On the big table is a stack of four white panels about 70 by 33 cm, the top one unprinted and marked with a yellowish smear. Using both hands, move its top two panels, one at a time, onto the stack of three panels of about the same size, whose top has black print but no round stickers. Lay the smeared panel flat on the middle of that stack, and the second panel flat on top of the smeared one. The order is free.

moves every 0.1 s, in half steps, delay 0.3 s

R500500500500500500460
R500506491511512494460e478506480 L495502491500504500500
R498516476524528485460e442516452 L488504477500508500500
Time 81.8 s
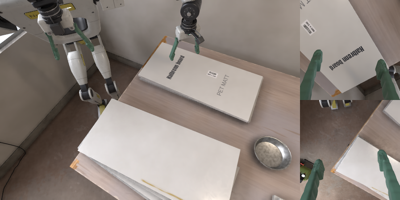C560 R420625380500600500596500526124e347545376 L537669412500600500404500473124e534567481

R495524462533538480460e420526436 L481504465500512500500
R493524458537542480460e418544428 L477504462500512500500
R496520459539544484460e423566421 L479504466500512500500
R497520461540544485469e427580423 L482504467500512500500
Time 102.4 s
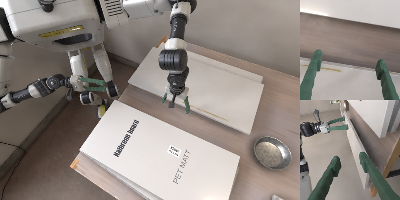C560 R428695387599515493485599501044e279698368 L523706359501600499412501548124e530605428

R456510419500498500500 L498556505502502499500
R450512402e430428479 L504556516
R452512403500498500500e438434486 L512538523
R451512406500498500500e446444493 L518520533
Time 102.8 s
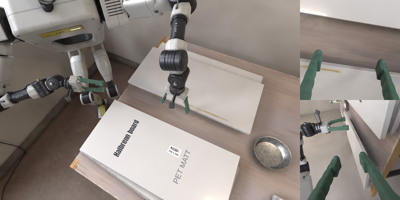C560 R427695386599515493486599501044e276696367 L523707359500600499412500548124e530606427

R452512408500498500500e453452498 L518506538
R451510406500498500500 L520498537
R451510404500498500500 L525500543
R452510407500498500500 L525500543500500500500
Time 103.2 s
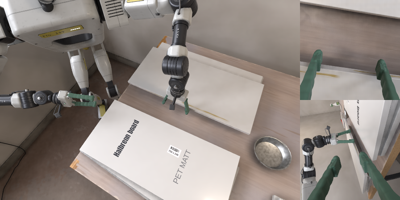C560 R417697365599515494485599500044e262681364 L525717363500600501413500549124e533610430

R452510408 L525500543
R453510405500498500500 L527500542
R453512405 L525500541
R453510405e501480488 L525500541
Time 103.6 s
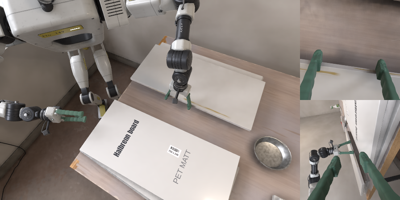C560 R404700341599514496486599500044e255673364 L529717371500600499413500550124e536610438

R452512407498498501500 L524500540
R452510407 L515500528
R455510413 L506502511
R473514442500500500500 L483504484
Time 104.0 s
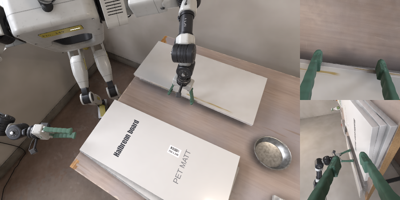C560 R395702323599514497486599501044e253669363 L533717378500600499414500550124e539611446

R493516474 L462508464
R502516487 L452506449
R501516490 L449506448e479502441
R501516490 L449506448500498500500
